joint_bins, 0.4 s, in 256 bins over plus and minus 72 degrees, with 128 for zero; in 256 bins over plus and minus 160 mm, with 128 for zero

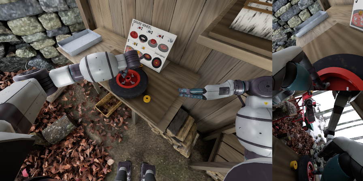R joints 5 31 19 123 -78 92 80, 450 -259 1051, 52 51 -69, -43 85 30, 119, tips 21 -14 152, 30 128 154, 6 130 154. L joints 66 36 -76 106 28 -110 115, 647 156 927, 1 3 -100, -58 -81 -3, 0, tips 21 -42 154, 26 -63 155, 9 -54 85. Torso joints 559. Base. Head 5 56. Camera 111 6 1527, 56 5 -83, 9 -100 0

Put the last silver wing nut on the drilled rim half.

128 128 128 128 128 128 128 255 128 128 128 128 128 128 128 128 128 129 130 128 130 128 137 120 2 128 131 128 127 125 130 128 128 128 128 128 128 128 128 128
